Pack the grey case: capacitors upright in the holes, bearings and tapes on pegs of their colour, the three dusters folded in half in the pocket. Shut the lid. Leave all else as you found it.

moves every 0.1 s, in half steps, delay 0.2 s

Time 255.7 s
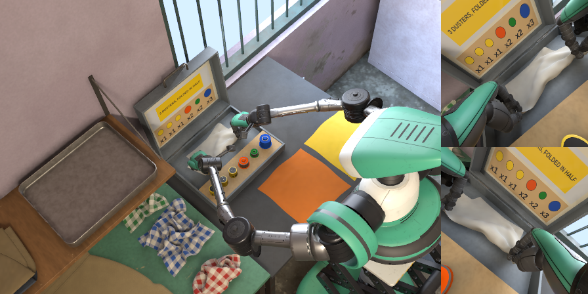C556 R479924549496600497421499561000t513550621i522543623m502554624r490543556l478542551e584858528 L444927513504600504560500420000t516466623i523455624m506458623r490457556l478458551e482860412

hold
R500498500
hold
R496502501
R494508502501500502500
R493510503503500503500
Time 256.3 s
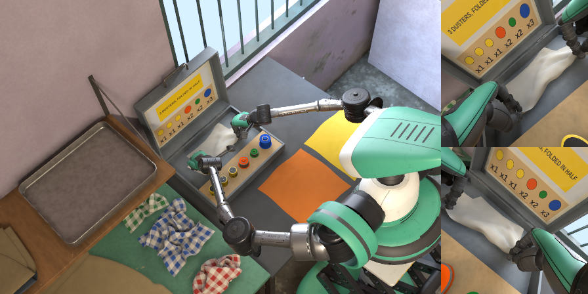C556 R479924549497600496421500561000t513550621i522543623m502554624r490543556l478542551e583858527 L444927513504600504560500420000t516466623i523455624m506458623r490457556l478458551e482860412

R491510505503500503500
R489506506504500505500
R489502506504502505500
R487500506505504506500
R485500507507504505500
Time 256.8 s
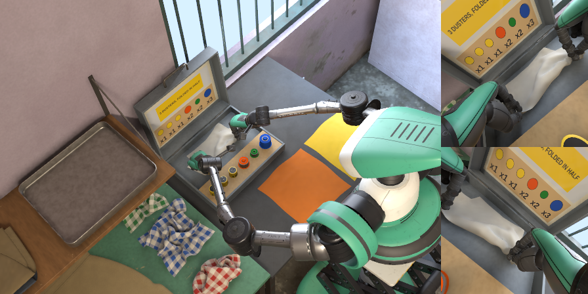C556 R477926550494600498421497561000t513550621i522543623m502554624r490543556l478542551e581859525 L444927513504600503560500420000t516466623i523455624m506458623r490457556l478458551e482860412

R485502507507502505500
R482500507506502508500
R482500507506502508500
R482500507505504506500
R481500508507504505500
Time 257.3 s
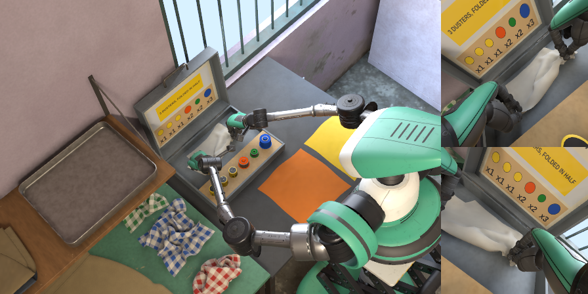C556 R472926552489599504423489563000t513550621i522543623m502554624r490543556l478542551e578859522 L444927513504600503560500420000t516466623i523455624m506458623r490457556l478458551e482860412

R481500508505502506500
R481500508505502506500
R482498507505502506500
R483498504505502506500
R485498504504502505500
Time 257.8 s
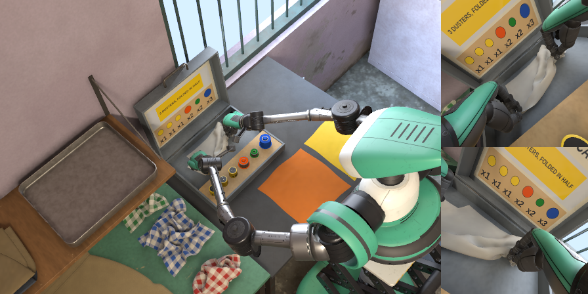C556 R467927554484598508425482564000t513550621i522543623m502554624r490543556l478542551e572859515 L444927513504600503560500420000t516466623i523455624m506458623r490457556l478458551e482860412

R490498503504502502500
hold
hold
hold
R501500502
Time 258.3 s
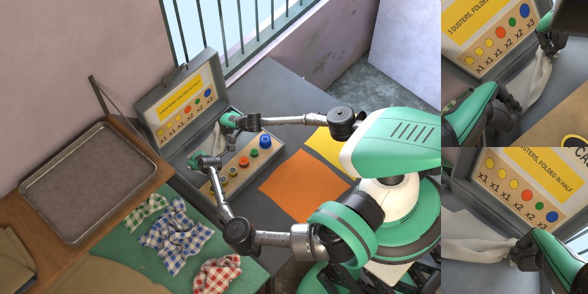C556 R464927555482598511427479564000t513550621i522543623m502554624r490543556l478542551e569859511 L444927513504600504560500420000t516466623i523455624m506458623r490457556l478458551e482860412

R503500500
R506498498499500498500
R510496497497498497500
R513496494495496497500
R519496495493496495500
